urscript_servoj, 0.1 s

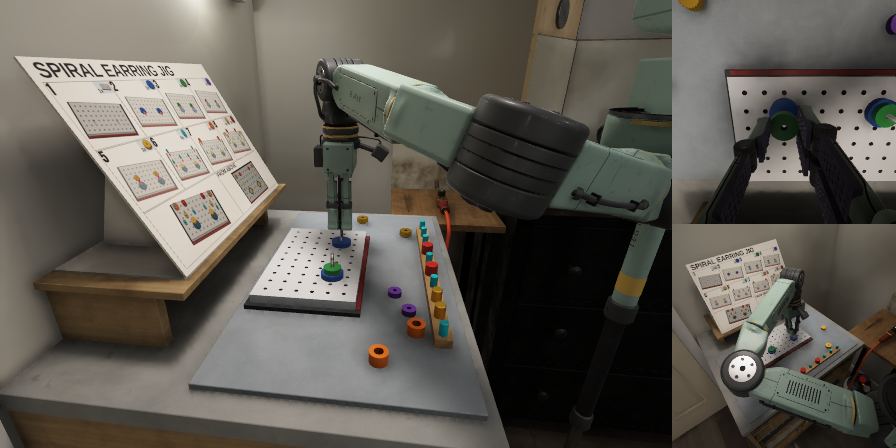R joints -47 103 77 106 74 98 118, 689 -65 89, 0 0 -100, 0 100 0, 27. Torso joints 618. Base. Camera 601 588 345, 14 -91 -38, -99 -14 -1
servoj([-0.8160, 1.7923, 1.3505, 1.8442, 1.2927, 1.7168, 2.0669])
rq_move(198)
set_torso([0.618])
set_base([0.000, 0.000, 0.0000])

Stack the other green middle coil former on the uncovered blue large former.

servoj([-0.8180, 1.7777, 1.3667, 1.8559, 1.3099, 1.7032, 2.0637])
rq_move(255)
set_base([0.000, 0.000, 0.0002])
